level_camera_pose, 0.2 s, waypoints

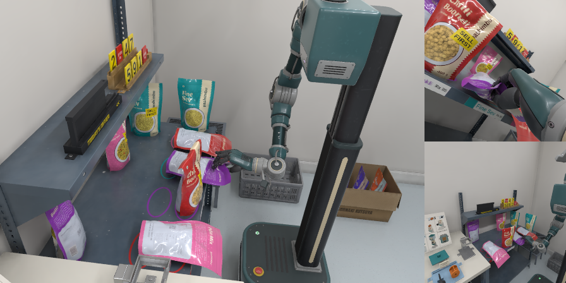R 68 804 1029, -74 64 20, -62 -77 14, 0, tips 17 50 119, 23 65 128, 4 63 126, -12 65 122, -30 92 108. Base. Camera 850, 3 55 84, 100 -5 0
R517701507426564520438423514000t500500500i500500500m500500500r500500500l500500500 B500500500

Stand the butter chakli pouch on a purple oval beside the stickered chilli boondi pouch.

R512691508434573518429431517000t502508496i499489497m500497499r500501500l499502499
